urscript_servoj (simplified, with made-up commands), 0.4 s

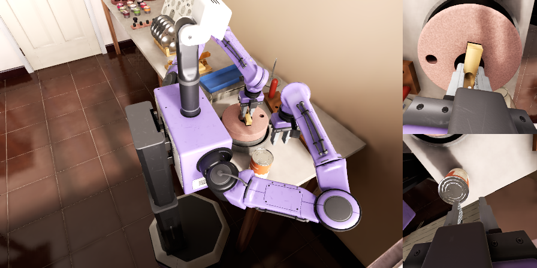R joints 110 51 101 127 -17 -129 49, 340 -139 214, 0 0 -100, 98 -21 0, 33. L joints 136 35 64 128 -32 -92 5, 345 96 139, 1 9 -100, -98 20 0, 23. Torso joints 737. Base. Camera -124 -563 886, 23 62 -75, 93 -36 0
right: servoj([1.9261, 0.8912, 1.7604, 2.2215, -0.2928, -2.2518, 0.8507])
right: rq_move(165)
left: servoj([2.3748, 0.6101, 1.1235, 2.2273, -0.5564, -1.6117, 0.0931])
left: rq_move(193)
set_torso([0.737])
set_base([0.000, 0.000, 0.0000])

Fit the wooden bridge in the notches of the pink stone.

right: servoj([1.9244, 0.8928, 1.7603, 2.2197, -0.2933, -2.2528, 0.8479])
left: servoj([2.3486, 0.6152, 1.1118, 2.2445, -0.6113, -1.5713, 0.0935])
left: rq_move(255)
set_base([0.000, 0.000, 0.0002])
